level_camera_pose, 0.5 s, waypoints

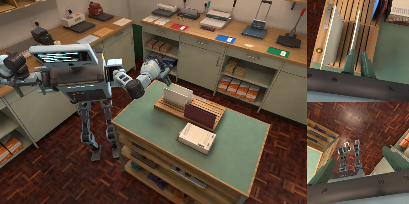R -672 732 839, 0 100 0, -99 0 -15, 110. L 114 932 1176, 46 87 -18, -54 12 -83, 14. Base. Camera 1166, 0 69 72, 100 0 0
R332683460500600500401500485110 L528733544546587482446512417014 B500500500

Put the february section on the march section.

L528739552542587473445501416014
